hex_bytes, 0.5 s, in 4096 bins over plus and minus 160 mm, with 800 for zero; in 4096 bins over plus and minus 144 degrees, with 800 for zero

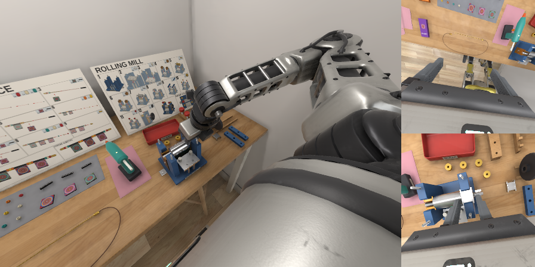R -28 351 315, -24 93 29, 77 0 64, 36. L -353 109 18, 0 100 0, 76 0 64, 110. Base. Head -40 46. Camera 460, 0 72 69, 100 0 0

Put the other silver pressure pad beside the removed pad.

80C7FF7E4800800800FFF800800800800800800000800800800800800
